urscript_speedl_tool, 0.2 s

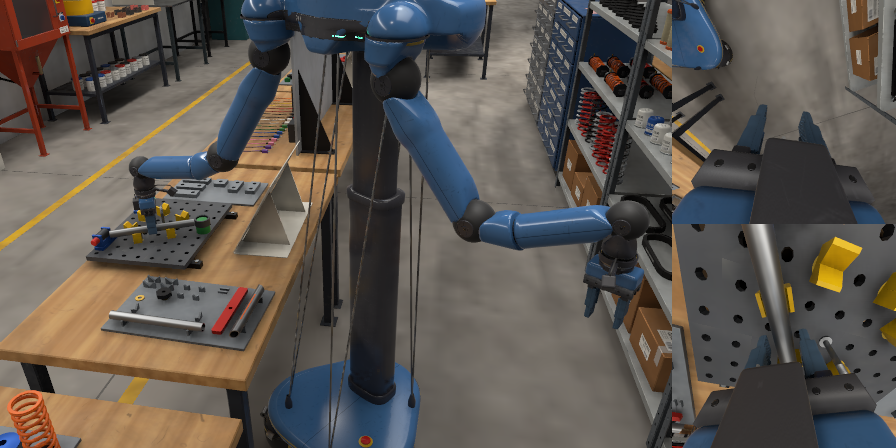R -651 948 1725, 0 100 0, -28 0 96, 43. L 544 743 944, 1 100 -1, 73 -1 -69, 47. Base. Camera 1028, -1 48 88, 100 2 0

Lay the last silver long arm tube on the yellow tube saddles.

speedl(in_tool([-0.004, 0.001, 0.001, 0.00, 0.00, 0.00]), a=5) # right
rq_move(139) # right
speedl(in_tool([0.000, 0.000, 0.000, 0.00, 0.00, 0.00]), a=5) # left
rq_move(127) # left
set_base([0.000, 0.000, 0.00])
